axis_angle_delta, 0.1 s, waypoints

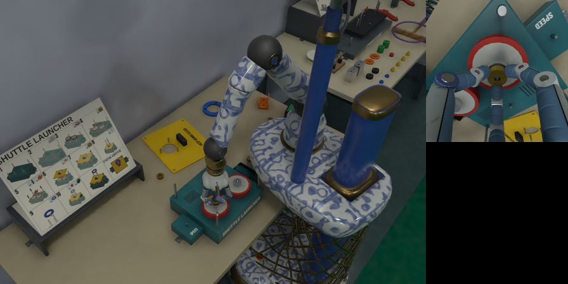R 105 369 873, 0 -1 -100, 89 46 -1, 22, tips 0 -19 146, 18 9 146, -16 9 146. Base. Camera -585 930 2022, 56 -44 -70, -62 -78 0

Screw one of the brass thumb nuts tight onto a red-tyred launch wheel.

position: 0.0 0.1 -0.1; rotation: 0.01 -0.01 -1.00 39.7; gripper: 0.8; thumb: 0.0 0.9 -0.4; index: -1.2 -0.5 -0.5; middle: 1.0 -0.6 -0.6
base: 0.0 0.0 0.0
